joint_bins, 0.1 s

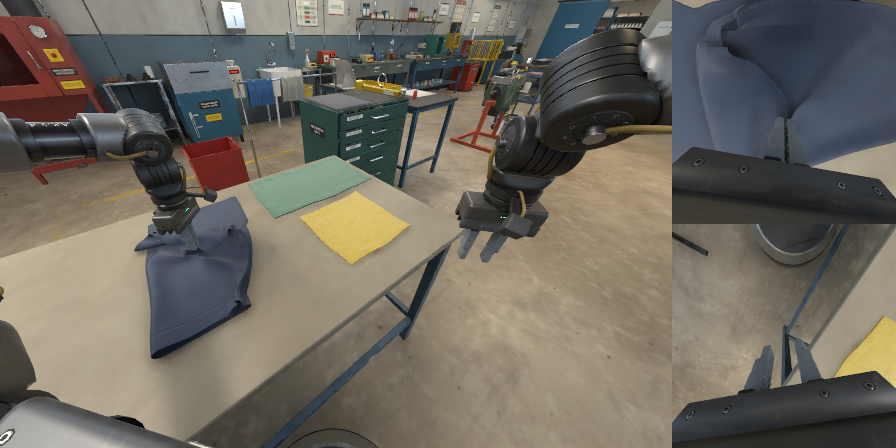R joints 131 24 -115 112 -70 32 -4, 476 -182 972, 0 0 -100, 1 100 0, 30. L joints 127 55 -136 97 -77 23 52, 470 482 863, -10 -3 -99, -95 -28 10, 2. Torso joints 586. Base. Head 12 40. Camera 133 18 1291, 75 16 -64, 21 -98 0

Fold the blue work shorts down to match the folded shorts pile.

128 128 128 128 128 128 128 70 129 127 128 126 127 130 126 0 128 128 128 128 128 128
